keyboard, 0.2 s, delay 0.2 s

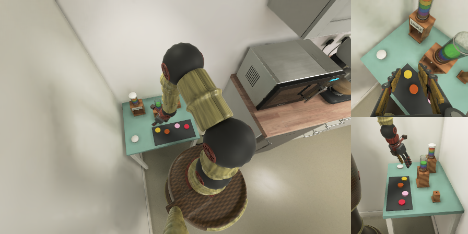R -137 923 466, -38 90 21, 49 0 87, 53. Camera 1081, 0 88 47, 100 0 0

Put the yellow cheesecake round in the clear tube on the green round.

> f30 s2
